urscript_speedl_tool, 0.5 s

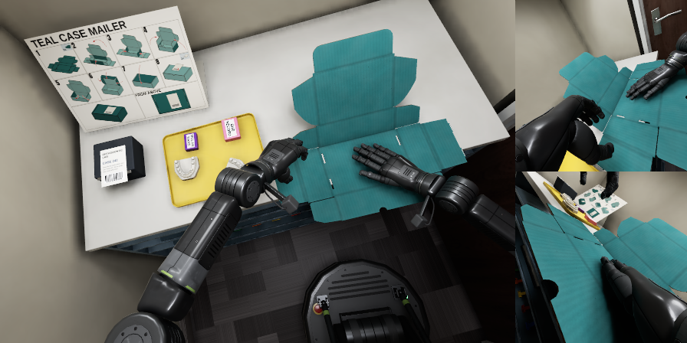R 267 887 275, -24 95 22, -71 -32 63, 29, tips 55 104 74, 27 143 98, 4 153 102, -18 144 99, -39 120 89. L 22 722 256, 26 96 8, -50 21 -84, 48, tips 15 -16 124, 21 -78 125, 4 -78 125, -13 -79 122, -28 -81 109. Base. Camera 1704, -10 94 32, 99 10 0

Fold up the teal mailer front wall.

speedl(in_tool([0.000, 0.000, 0.000, 0.00, 0.00, 0.00]), a=5) # right
rq_move(219) # right
set_thumb([0.000, 0.000, 0.000]) # right
set_index([0.000, 0.002, -0.002]) # right
set_middle([0.000, 0.000, 0.000]) # right
set_ring([-0.001, 0.005, -0.006]) # right
set_little([0.000, -0.005, 0.004]) # right
speedl(in_tool([-0.030, 0.004, -0.008, -0.11, -0.13, 0.69]), a=5) # left
rq_move(123) # left
set_thumb([0.000, 0.000, 0.000]) # left
set_index([0.000, -0.002, 0.001]) # left
set_middle([0.000, 0.000, 0.000]) # left
set_ring([0.000, -0.002, 0.000]) # left
set_little([0.000, 0.000, 0.000]) # left
set_base([0.000, 0.000, 0.000])
